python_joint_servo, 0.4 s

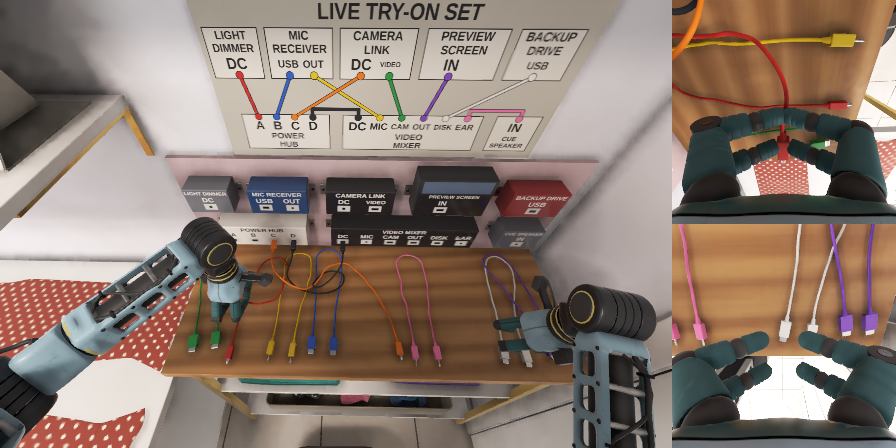R joints -16 9 23 127 18 -104 78, 340 -367 81, 18 0 -98, -1 -100 0, 24, tips 19 -20 109, 19 20 109, -19 20 109, -19 -20 109. L joints 27 42 -44 106 47 -97 39, 424 217 69, 0 3 -100, -100 8 0, 0, tips 19 5 109, 19 -6 109, -19 -12 108, -19 11 108. Torso joints 833. Base. Head 0 49. Camera 131 0 671, 66 0 -75, 0 -100 0
right.servo_j([-0.279, 0.155, 0.409, 2.220, 0.320, -1.824, 1.353])
right.gripper.move(0.024)
right.move_thumb(0.019, -0.020, 0.109)
right.move_index(0.019, 0.020, 0.109)
right.move_middle(-0.019, 0.020, 0.109)
right.move_ring(-0.019, -0.020, 0.109)
left.servo_j([0.468, 0.727, -0.761, 1.853, 0.818, -1.697, 0.675])
left.gripper.move(0.000)
left.move_thumb(0.019, 0.005, 0.109)
left.move_index(0.019, -0.006, 0.109)
left.move_middle(-0.019, -0.012, 0.108)
left.move_ring(-0.019, 0.011, 0.108)
torso.move(0.833)
base.move(0.000, 0.000, 0.000)
head.move(0.001, 0.848)

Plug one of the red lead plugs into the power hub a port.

right.move_thumb(0.019, -0.021, 0.109)
right.move_middle(-0.019, 0.020, 0.110)
left.servo_j([0.558, 0.794, -0.830, 1.795, 0.894, -1.615, 0.082])
left.move_thumb(0.019, -0.005, 0.100)
left.move_index(0.019, 0.009, 0.096)
left.move_middle(-0.019, 0.002, 0.097)
left.move_ring(-0.019, -0.003, 0.097)
